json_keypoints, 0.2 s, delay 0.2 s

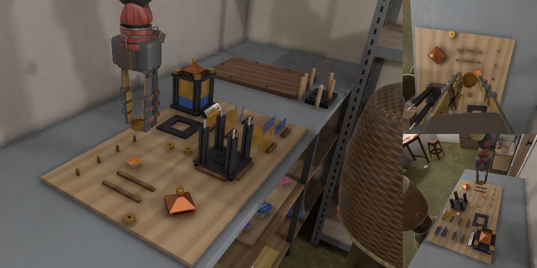R 547 424 172, 0 1 -100, 95 31 1, 41. Camera -21 871 546, 56 -66 -50, -74 -67 5
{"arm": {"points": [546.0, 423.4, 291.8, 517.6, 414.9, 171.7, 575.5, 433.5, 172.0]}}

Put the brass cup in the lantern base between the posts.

{"arm": {"points": [491.8, 335.3, 311.2, 464.8, 329.4, 191.2, 518.6, 342.1, 191.2]}}
